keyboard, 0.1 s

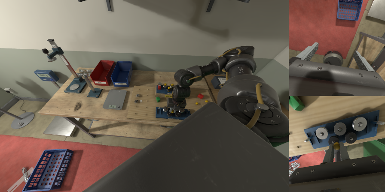R 199 604 354, 0 100 1, 100 0 -10, 19. L -865 488 -126, -1 100 1, 9 -1 100, 110. Base. Head -32 52. Camera 702, -1 78 63, 100 1 0

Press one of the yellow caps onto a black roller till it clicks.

R> a1 f3 x9
